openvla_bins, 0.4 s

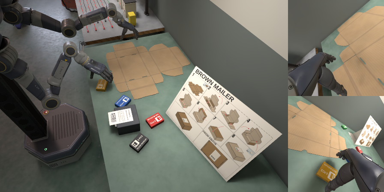R -248 -107 1085, 1 63 78, 100 5 -5, 96, tips 15 -12 123, 21 106 124, 4 106 125, -13 107 122, -28 104 102. L -108 -412 1342, -8 66 75, -94 20 -27, 96, tips 15 12 123, 21 -106 124, 4 -106 125, -13 -107 122, -28 -104 102. Base. Camera 838, 0 -64 -77

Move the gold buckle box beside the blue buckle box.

124 130 131 127 129 132 255 128 128 128 128 128 128 128 128 128 128 128 128 128 128 128 128 128 128 128 128 128 255 128 128 128 128 128 128 128 128 128 128 128 128 128 128 128 128 128 128
